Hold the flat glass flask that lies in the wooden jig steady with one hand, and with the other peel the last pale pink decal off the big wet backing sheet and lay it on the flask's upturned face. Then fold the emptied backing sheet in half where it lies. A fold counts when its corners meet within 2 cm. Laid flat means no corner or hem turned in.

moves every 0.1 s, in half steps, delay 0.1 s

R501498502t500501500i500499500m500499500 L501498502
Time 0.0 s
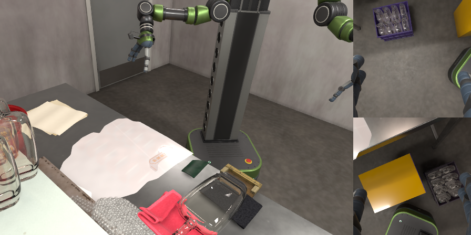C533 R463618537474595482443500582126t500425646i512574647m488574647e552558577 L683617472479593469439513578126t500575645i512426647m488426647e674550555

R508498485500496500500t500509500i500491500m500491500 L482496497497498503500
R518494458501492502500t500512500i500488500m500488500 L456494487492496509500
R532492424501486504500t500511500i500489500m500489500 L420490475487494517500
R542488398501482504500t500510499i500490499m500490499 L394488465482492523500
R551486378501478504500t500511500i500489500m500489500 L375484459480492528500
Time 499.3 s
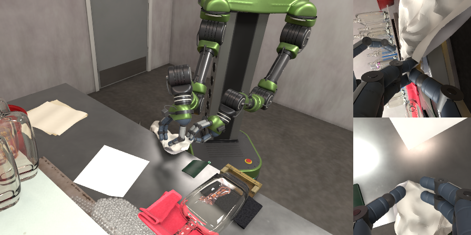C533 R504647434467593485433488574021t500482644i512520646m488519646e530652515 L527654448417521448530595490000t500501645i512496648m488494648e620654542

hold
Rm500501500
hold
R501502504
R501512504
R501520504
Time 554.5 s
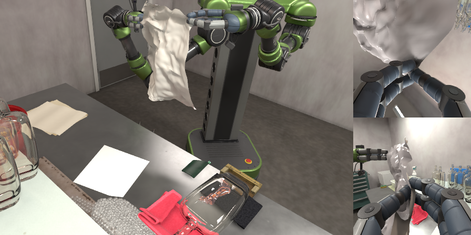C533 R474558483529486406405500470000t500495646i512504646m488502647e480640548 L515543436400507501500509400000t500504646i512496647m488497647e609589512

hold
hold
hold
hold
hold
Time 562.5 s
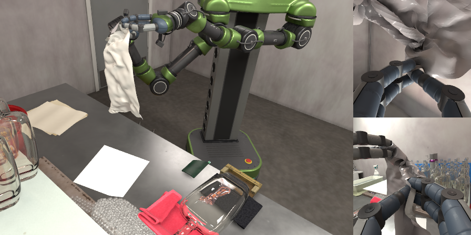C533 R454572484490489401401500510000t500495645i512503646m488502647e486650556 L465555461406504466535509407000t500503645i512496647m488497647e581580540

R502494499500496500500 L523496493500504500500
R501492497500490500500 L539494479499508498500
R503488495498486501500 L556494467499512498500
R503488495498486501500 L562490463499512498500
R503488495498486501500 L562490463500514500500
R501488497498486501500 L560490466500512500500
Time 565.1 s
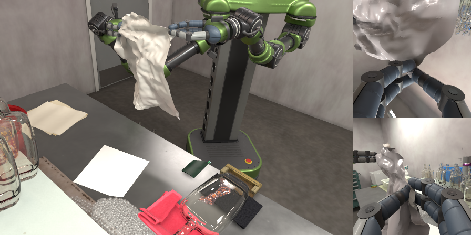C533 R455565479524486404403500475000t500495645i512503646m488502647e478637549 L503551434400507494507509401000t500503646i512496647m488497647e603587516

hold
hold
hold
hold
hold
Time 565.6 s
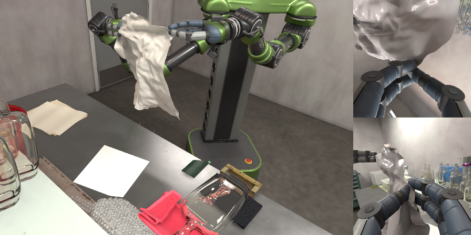C533 R455565479524486404403500475000t500495645i512503646m488502647e478637549 L503551434400507494507509401000t500503646i512496647m488497647e603587516

hold
hold
hold
hold
hold
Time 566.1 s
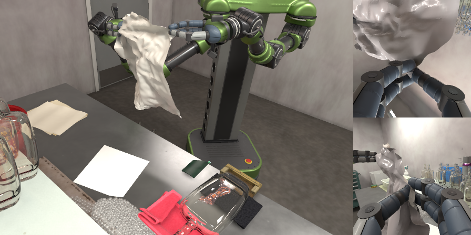C533 R455565479524486404403500475000t500495645i512503646m488502647e478637549 L503551434400507494507509401000t500503646i512496647m488497647e603587516

hold
hold
hold
hold
hold
R485504501 L500502513500494500500
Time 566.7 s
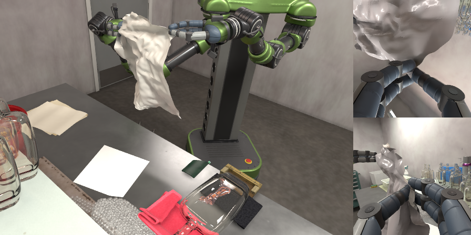C533 R455565479524486404403500475000t500495645i512503646m488502647e478637549 L503551434400507494507509401000t500503646i512496647m488497647e603587516

R473510496502502499500 L494508525500490500500
R461516492 L487516538500488500500
R457518491 L483518544500488500500
R459518490503502501500 L483518544500488500500
R461516490503504501500 L483518544500488500500
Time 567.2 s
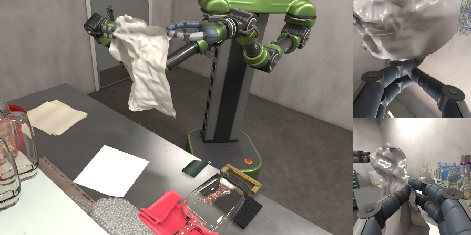C533 R450568477524487404403500476000t500495645i512503646m488502647e477636549 L501553438401508488512509401000t500503646i512496647m488497647e601594518

R463516489 L483518544500488500500
R460516488503504501500 L481518544498488501500
R460516488 L481518544498488501500
R460516488503502501500 L481518544500486500500
R460516488 L483518544500486500500
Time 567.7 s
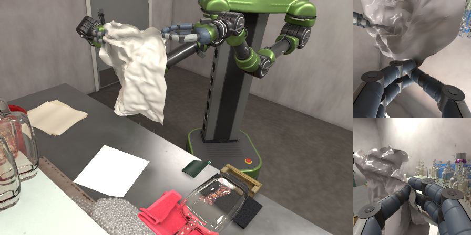C533 R441572474522488403403500478000t500495645i512503646m488502647e475632549 L497557446402508480521509403000t500503646i512496647m488497647e596604524

R462516487502504499500 L481518544500488500500
R467518488502504499500 L480520542500488500500
R469520489503506501500 L479522545500488500500
R474522490503506501500 L477522545500488500500
R474522492503506501500 L477524545500488500500
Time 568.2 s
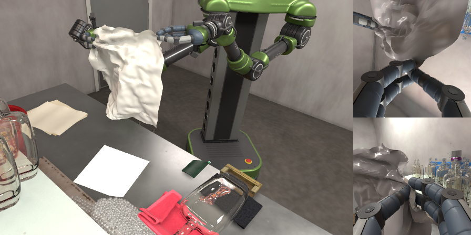C533 R434576471520489403402500479000t500495645i512503646m488502647e473628548 L493561454405508471529509405000t500503645i512496647m488497647e592610531

R474524490502506499500 L477522545499488503500
R474522490502506499500 L476524543498488501500
R475524489502506499500 L474524544500488500500
R475522489503506501500 L476522543500488500500
R476522491503506501500 L477524545500488500500
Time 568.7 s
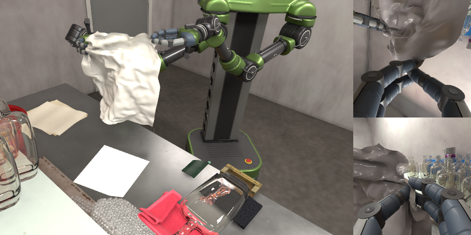C533 R428581469517491402401500483000t500495645i512503646m488502647e472627548 L488566462407507463537509408000t500503645i512496647m488497647e588615539

R474522490503506501500 L477524545500488500500
R475524489503506501500 L477524545500488500500
R476522491 L476522543500490500500
R484516495502504499500 L485516530
hold
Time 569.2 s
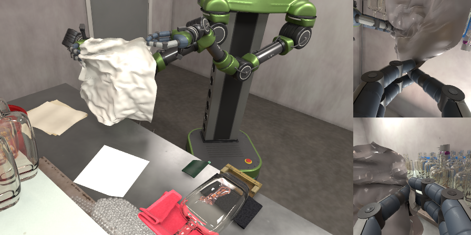C533 R422586466513492401401500487000t500495645i512503646m488502647e471625547 L483572471410508456544509411000t500503645i512496647m488497647e584618546

L501500508t500477486
hold
hold
L503498503
hold
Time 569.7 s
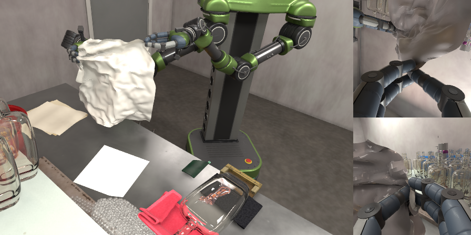C533 R421587466512493401401500488000t500495645i512503646m488502647e471625547 L482573473411508455546509411000t500503645i512496647m488497647e584619548

hold
hold
hold
hold
hold
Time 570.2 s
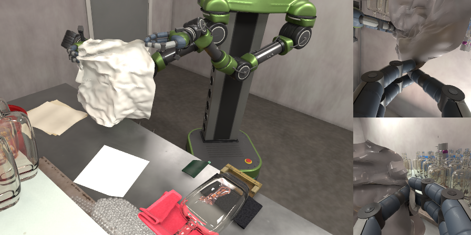C533 R421587466512493401401500488000t500495645i512503646m488502647e471625547 L482573473411508455546509411000t500503645i512496647m488497647e584619548

hold
hold
hold
hold
hold
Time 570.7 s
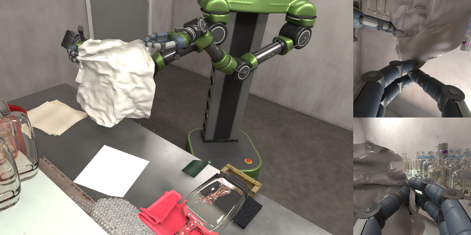C533 R421587466512493401401500488000t500495645i512503646m488502647e471625547 L482573473411508455546509411000t500503645i512496647m488497647e584619548

hold
hold
hold
hold
R506510498501500504500 L507512502503498503500
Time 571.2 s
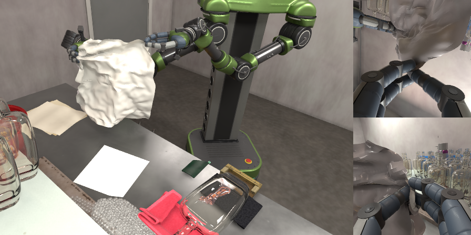C533 R421587466512493401401500488000t500495645i512503646m488502647e471625547 L482573473411508455546509411000t500503645i512496647m488497647e584619548

R511524496501500508500 L511528501506498504500
R515536493501500510500 L516542499506498506500
R516540493501500510500 L518548496506500506500
R515542493504502511500 L518548496507500508500
R518540490504502511500 L520546496509500508500
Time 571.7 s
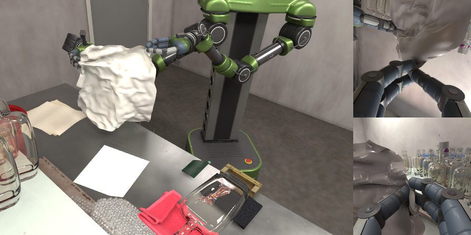C533 R422592465513494401401496488000t500495645i512503646m488502647e473628547 L483578472411507454546513412000t500503645i512496647m488497647e586623548

R528528482503502516500 L529542493513498508500
R542516474502502520500 L540536487516498511500
R550506465502502525500 L550532479519496513500
R555502463500502527500 L554532478520498515500
R555500461500502527500 L555530476520496515500
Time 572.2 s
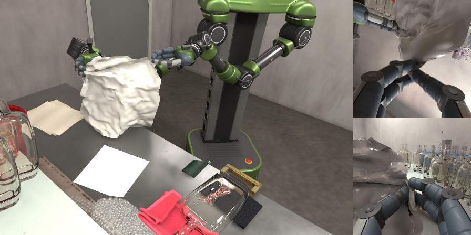C533 R428598460512498401402485489000t500495645i512503646m488502647e476633545 L489587470411505454546524414000t500503645i512496647m488497647e590631548

R555500463500502527500 L553532476521496514500
R555500461500502527500 L552530479521496514500
R555500461500502527500 L554530478521498514500
R557500461500502527500 L554530478520498515500
R557500461500504527500 L555530476520498515500
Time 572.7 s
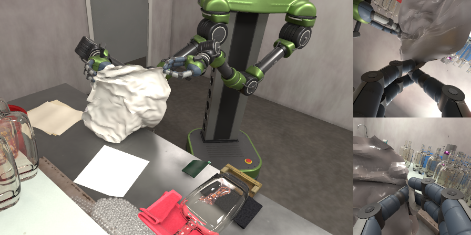C533 R439599452510500401406466490000t500495645i512503646m488502647e482637541 L499594465412503452545540420000t500503646i512496647m488498647e597637545

R557500461500502527500 L553530476520496515500
R555500463500502527500 L553530476521496514500
R555500463500502527500 L554530478521496514500
R551500464500502525500 L550528479519498513500
R538500475500502519500 L537520486514498510500
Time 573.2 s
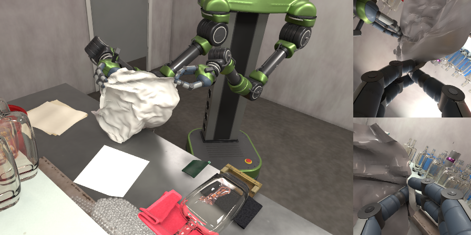C533 R450599444508502400414449492000t500495645i512503646m488502647e487641536 L510600459413501451542556428000t500503646i512496647m488498647e604643543

R523500486
hold
L503498503
hold
hold
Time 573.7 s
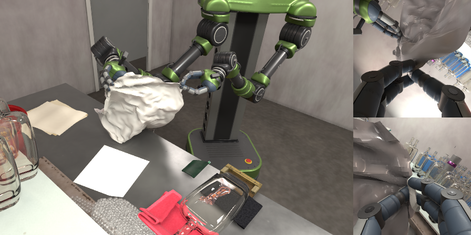C533 R454600440507503400418443492000t500495645i512503646m488502647e490642534 L514603457414500450540562432000t500503646i512496647m488498647e606645543

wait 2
R501496502
hold
R511502494502502506500 L508506499503500503500
R524508484502502512500 L519520494508498506500
R536516474504502518500 L528532489511498509500
R540518468504502520500 L531538486514498512500
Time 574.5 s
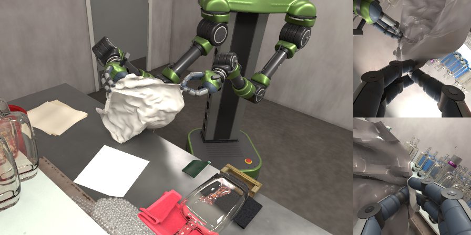C533 R456601439507504400420440492000t500495645i512503646m488502647e491642533 L516604456414500449539564433000t500503646i512496647m488498647e607646543

R542518467504502520500 L531538486514498512500
R542518467502502520500 L532538488514498512500
R543520469503500522500 L532540488514498512500
R542520467503502522500 L532538488514498512500
R544518467503502522500 L532538488514498512500
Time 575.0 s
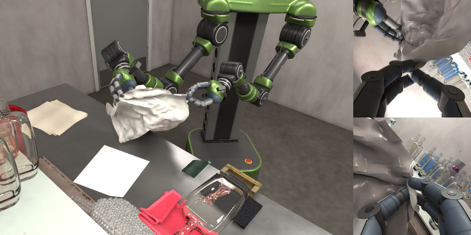C533 R464605432505507400430429491000t500495645i512503646m488502647e496645530 L522613453415498448534573441000t500503646i512496647m488498647e612650543

R544518467505502522500 L532538488514498512500
R544518469505502522500 L531538486514496512500
R543518469505502522500 L531540486514496512500
R542520467503502522500 L532540488514498512500
R542520467503500522500 L532540488514498512500
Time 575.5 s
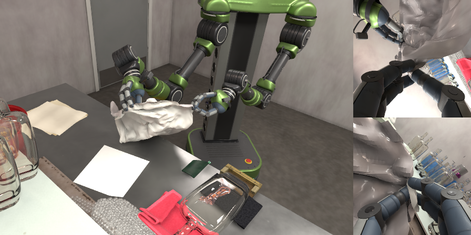C533 R472610425503511401441420489000t500495645i512503646m488502647e503647526 L527621450416496446529581450000t500503646i512496647m488498647e618654544

R542520467502500520500 L532540488514498512500
R542518467502502520500 L532538488514498512500
R534514474503502516500 L527530491511498509500
hold
hold
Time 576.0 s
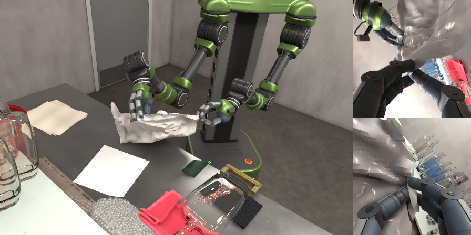C533 R480614418501514401452413488000t500495645i512503646m488502647e509649523 L533628447417495444523588458000t500503646i512496647m488498647e623657545

L503500503
hold
hold
hold
R508506498502502506500 L505514503506500504500
R512518492506502513500 L508528499509498508500
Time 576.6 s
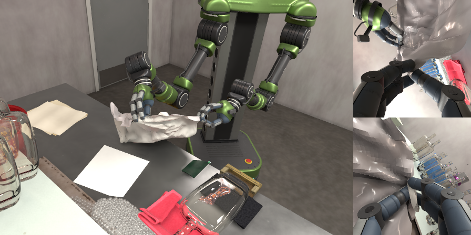C533 R481614418500514401453413487000t500495645i512503646m488502647e510649522 L533629447417495444523588459000t500503646i512496647m488498647e623657545

R519528487509502516500 L510542499512498511500
R521530487512502517500 L514546498513498513500
R521532487512502517500 L512548498514498512500
R521532487513502519500 L512548498514498512500
R521532487513502519500 L512548498514498512500
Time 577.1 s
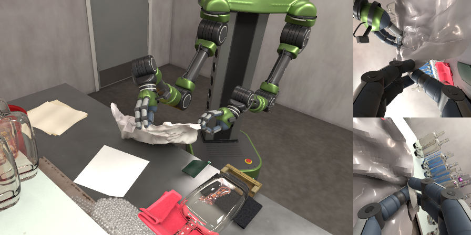C533 R484620415498521402462409482000t500495645i512503646m488502647e513650521 L535637446418494442516593467000t500503646i512496647m488498647e626660546

R523532486513502519500 L512550498514498512500
R523532486512504517500 L512548498513498515500
R523532486512504517500 L510548499513498515500
R521532487512504517500 L511550501513500513500
R521530487512502517500 L510548499514500512500
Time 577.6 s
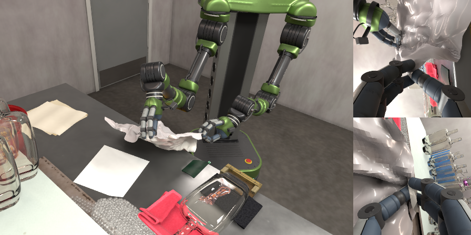C533 R488628412493529404473407474000t500495645i512503646m488502647e518651519 L537647445420492441508597476000t500503646i512496647m488499647e628662548

R514522491 L511534501
hold
R502502499501502504500
L501502504
L501500504500500500500
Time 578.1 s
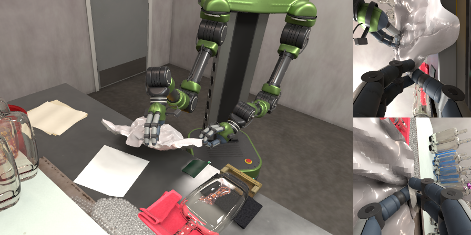C533 R491632411490533406479407470000t500495645i512503646m488502647e521652518 L538652444420491440504598481000t500503646i512495647m488499647e630663549

hold
R500494500498500501500
hold
hold
hold
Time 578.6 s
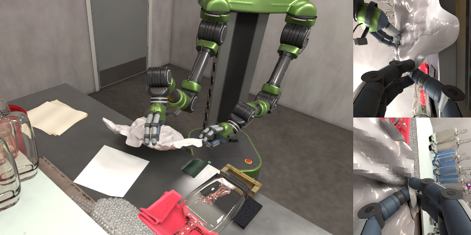C533 R491632411490533406480407470000t500495645i512503646m488502647e522652518 L538653444421491440504598481000t500503646i512495647m488499647e630663549

hold
hold
hold
Lt500478487i500518490m500516491
Lt500491493i500507494m500505495
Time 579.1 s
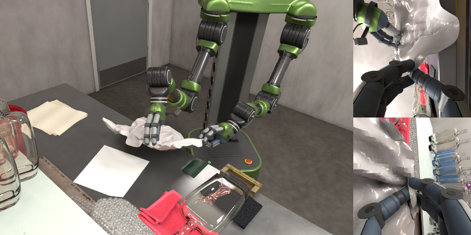C533 R491632411490533406480407470000t500495645i512503646m488502647e522652518 L538653444421491440504598481000t500503646i512495647m488499647e630663549

Lt500509499i500492499m500489499
Lt500518500i500485499m500486499
Lt500521501i500483500m500481501
Lt500515501m500485501
Lt500505501i500495501m500492501
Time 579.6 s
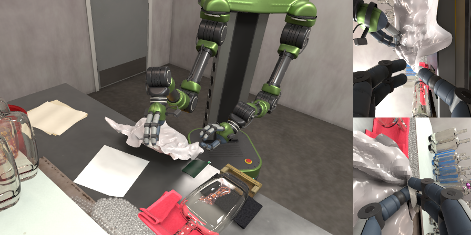C533 R490631411490532406480407470000t500496645i512503646m488502647e522651518 L538653444420492440504598481021t500520645i512481646m488483646e630663549

Lm500498500
hold
Lt500499500i500501500
hold
hold
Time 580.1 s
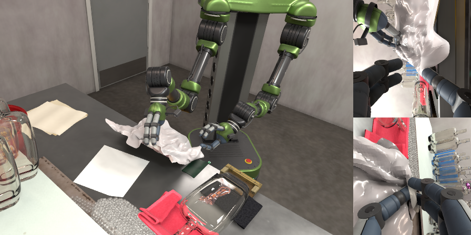C533 R490631411490532406480407470000t500496645i512503646m488502647e522651518 L538653444420492440504598481027t500523646i512478647m488479646e630663549

L521500512t500503500i500497500m500497501
L539500523t500511500i500489500m500489501
L555500533t500516500i500484500m500484500
L554492535501500502500
L542490531511496507500
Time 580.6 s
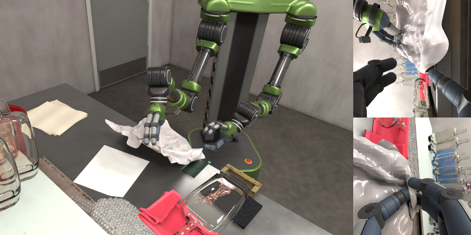C533 R490631411490532406480407470000t500496645i512503646m488502647e522651518 L543653448420492440504598481049t500534646i512468647m488468647e633666552

L526488523521494514500
L514486518530490520500
L510484518535490522500m500499500
L506480519535488524500
L506478519538488526500
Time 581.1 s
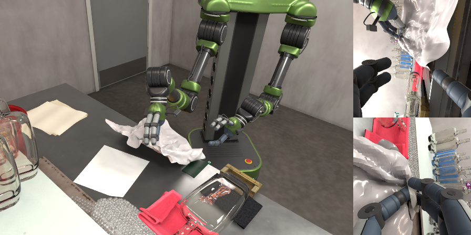C533 R490631411490532406479407470000t500496645i512503646m488502647e521651518 L548651452425494435494600498059t500539646i512463647m488462647e636668556

L504476518538488526500
L503476516538490526500
L501474516538490526500
L501476516538490526500
L501476516538488526500
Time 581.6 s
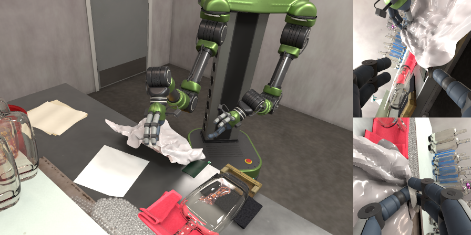C533 R490631411490532406479407470000t500496645i512503646m488502647e522651518 L549646455431499428476594522059t500539646i512463647m488462647e636668555

L501476516538488526500
L499478515538488526500
L495478512538488526500
L492480509538490526500
L491480505538490526500
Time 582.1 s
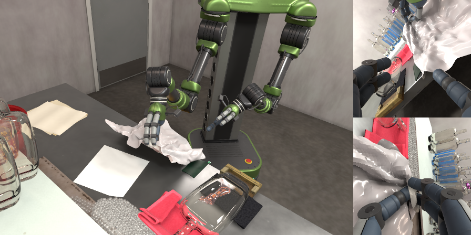C533 R490631411490532406480407470000t500496645i512503646m488502647e522651518 L548642457437508423457579543059t500539646i512463647m488462647e635667554

L486480502538490526500
L481482500538488526500
L475484495538488526500
L470484491538488526500
L466486486538488526500
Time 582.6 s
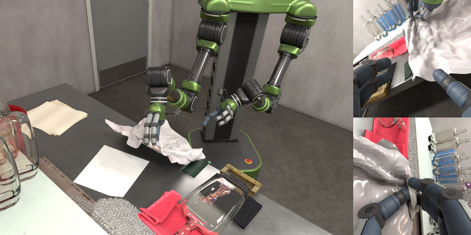C533 R490631411490532406479407470000t500496645i512503646m488502647e522651518 L545639457441518421441557557059t500539646i512463647m488462647e632665551

L465488484538490526500
L465488484538490526500
L465488484538490527500
L465490484538488527500
L465490482538488526500
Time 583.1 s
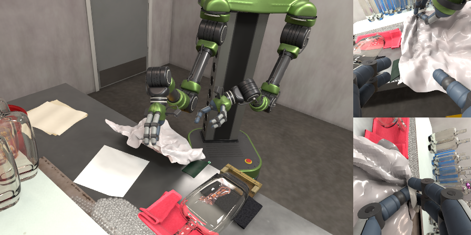C533 R490631411490532406480407470000t500496645i512503646m488502647e522651518 L538638453443528423428528564059t500539646i512463647m488462647e627660546

L467490481538488526500
L467488483535490524500
L477492488525492517500
L488494495514496510500
hold
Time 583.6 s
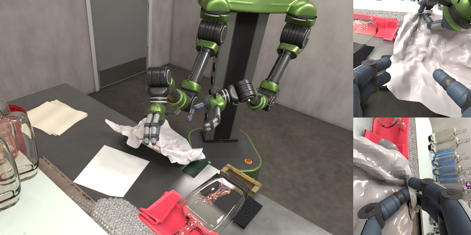C533 R490631411490532406479407470000t500496645i512503646m488502647e522651518 L531636450443537427421502562059t500539646i512463647m488462647e623655541

hold
hold
R503500503502500499500 L487506487497500499500t500504500i500496500m500496500
R504504505 L472514473496502495500t500506500i500494500m500495500
R504506505 L458522461494502494500i500495500
R504508505504500501500 L453526454493504492500
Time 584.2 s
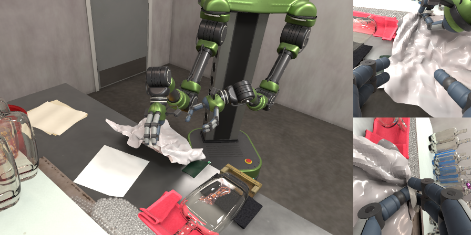C533 R491632411490533406479407470000t500496645i512503646m488502647e522651518 L529637448443538427421501562065t500541646i512460647m488460647e622654540

R504506505 L451526453493504492500
R504506505504500501500 L451524453493504492500
R504506505 L451526453494502494500
R504506505504500499500 L451526453494502494500
R504506505 L454524456494502494500
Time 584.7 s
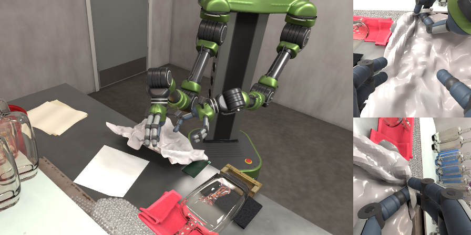C533 R491634411490535407479408467000t500496645i512503646m488502647e522652518 L519643438443537427423508563070t500544646i512457647m488458647e615644534

R503506503504500499500 L460520462496502493500
R503504503 L475512475496502495500
hold
hold
hold
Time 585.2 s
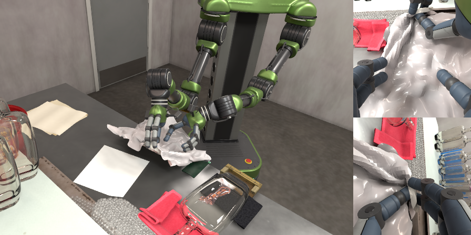C533 R491635412490537408479409466000t500496645i512503646m488502647e522652518 L511647431444537426424513564070t500544646i512457647m488458647e610634528

hold
hold
hold
L501498504
hold
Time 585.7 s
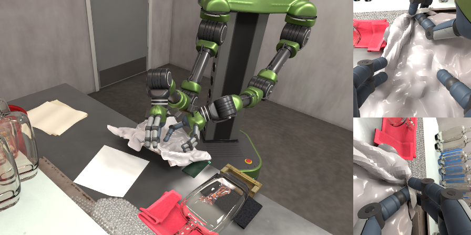C533 R491635412490537408479409465000t500496645i512503646m488502647e522652518 L511647431444537426424513564070t500544646i512457647m488458647e610633528

L503504501
L503518495499500503500
L501530491497500503500
L500538487495500504500
L500538487
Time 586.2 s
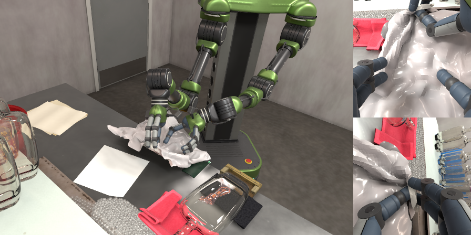C533 R491635412490537408479409465000t500496645i512503646m488502647e522652518 L511649430444537426424513564070t500544646i512457647m488458647e610633528

L498532488
L497528490
L495524491m500499500
L496524493
L499524496
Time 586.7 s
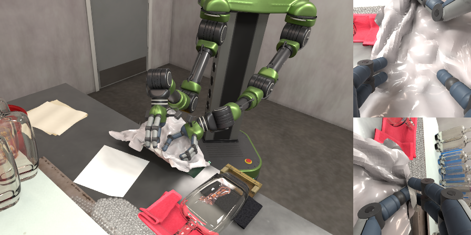C533 R491635412490537408479409465000t500496645i512503646m488502647e522652518 L510656427443534425424514564070t500544646i512457647m488458647e609629526

L502522499
hold
Lt500500499
L504504505500500500500
Lm500499500
